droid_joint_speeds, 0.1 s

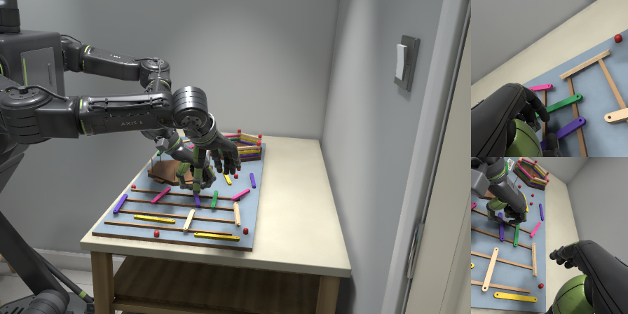R joints 83 37 -74 52 113 -74 -60, 619 -232 177, 2 7 -100, 33 94 7, 96, tips 15 -12 123, 21 106 124, 4 106 125, -13 107 122, -28 104 102. L joints 83 5 -105 82 44 -80 105, 550 -27 50, 6 1 -100, -96 -28 -7, 8, tips 17 -30 107, 18 -64 108, 6 -43 74, -10 -40 66, -22 -39 59. Torso joints 431. Base. Camera 760 -1135 557, -9 94 -34, 99 11 5

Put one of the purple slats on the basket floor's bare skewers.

[0.00, 0.00, 0.00, 0.00, 0.00, 0.00, 0.00, 0.00, 0.000, 0.000, 0.000, 0.000, 0.000, 0.000, 0.000, 0.000, 0.000, 0.000, 0.000, 0.000, 0.000, 0.000, 0.000, -0.05, 0.01, -0.02, -0.04, -0.05, 0.05, 0.00, 0.92, 0.000, 0.000, 0.000, 0.000, 0.000, 0.000, 0.000, 0.000, 0.000, 0.000, 0.000, 0.000, 0.000, 0.000, 0.000, 0.000, 0.000, 0.000, 0.00]
